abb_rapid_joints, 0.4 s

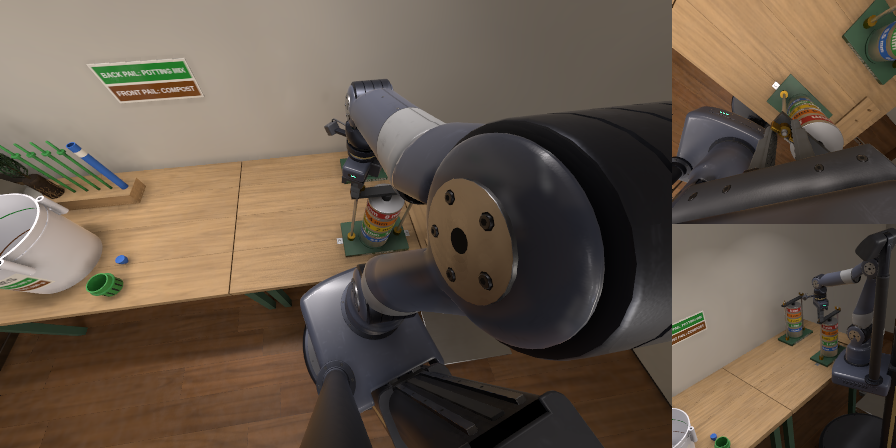R joints 14 -4 113 0 71 -58, 309 -59 1104, 1 0 -100, 69 -72 0, 23. Torso joints 547. Base. Head -23 61. Camera 1 128 1555, 45 -19 -87, -38 -92 0
MoveAbsJ [13.7,-3.8,112.5,0.3,70.9,-57.7], vmax, fine, tool0;
g_MoveTo 23.2;
Set_torso [547.3];
Set_base [0.0,0.0,0.0];
Set_head [-22.6,60.7];

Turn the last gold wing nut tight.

MoveAbsJ [13.3,-3.7,112.5,-0.1,70.9,-17.7], vmax, fine, tool0;
g_MoveTo 23.0;
Set_base [0.0,-0.1,0.0];
